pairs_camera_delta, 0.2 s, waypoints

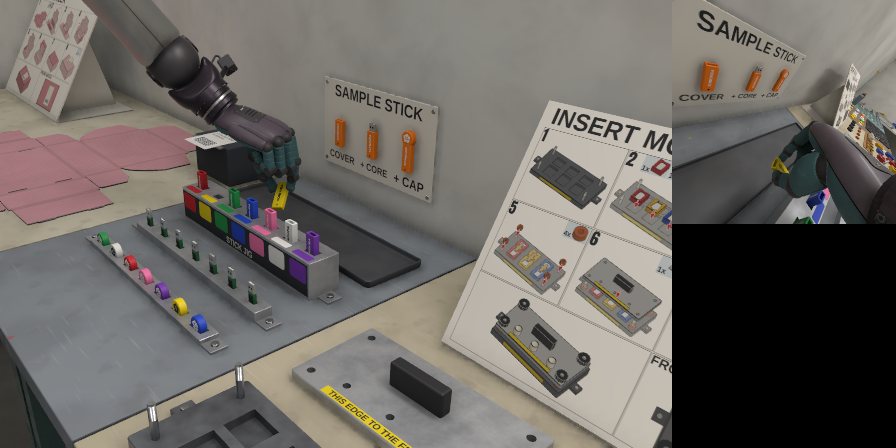R -84 -62 1005, 19 87 45, 93 -2 -37, 5, tips 15 32 125, 15 61 126, 6 44 68, -10 41 60, -22 40 55. Base. Camera 447, 1 -91 -42

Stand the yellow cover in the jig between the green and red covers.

position x=-22 y=-11 z=-5 rotation rx=+10.6 ry=+6.9 rz=-2.0 grip=-5 thumb thumb_x=+1 thumb_y=+7 thumb_z=-2 index index_x=+1 index_y=-6 index_z=-2 middle middle_x=+0 middle_y=+0 middle_z=+1 ring ring_x=-1 ring_y=+0 ring_z=-1 little little_x=+0 little_y=+0 little_z=+0 | base forward=+0 left=+0 turn_left=+0.0
